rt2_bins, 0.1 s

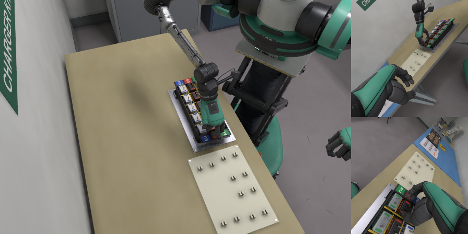R 456 -8 871, -11 -15 -98, 55 82 -18, 38, tips 14 20 125, 23 73 125, 6 73 126, -10 41 60, -22 40 54. L 402 372 1004, 3 -4 -100, -62 78 -5, 13, tips 15 -33 124, 24 -61 126, 6 -61 125, -10 -41 66, -22 -39 60. Base. Camera 1029 246 1751, -48 -35 -80, -60 80 0

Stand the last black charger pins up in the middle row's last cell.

0 127 126 138 130 128 128 149 128 127 128 128 130 128 128 129 128 128 128 129 128 128 128 128 128 128 128 128 128 219 128 128 128 128 128 128 128 128 128 128 128 128 128 128 128 128 128 128
